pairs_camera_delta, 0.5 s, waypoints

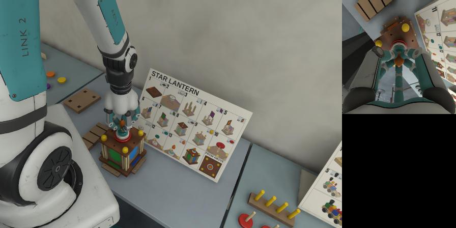R -163 31 731, -13 70 70, 92 36 -18, 20, tips 0 -19 145, 17 -5 145, 11 14 145, -11 14 145, -17 -5 145. Base. Camera 755, 13 -70 -70

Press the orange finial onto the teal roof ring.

position x=-1 y=+5 z=+6 grip=-15 thumb thumb_x=+0 thumb_y=+5 thumb_z=-3 index index_x=-9 index_y=+3 index_z=-5 middle middle_x=-5 middle_y=-6 middle_z=-4 ring ring_x=+5 ring_y=-7 ring_z=-4 little little_x=+9 little_y=+3 little_z=-5 | base forward=+0 left=+0 turn_left=+0.0
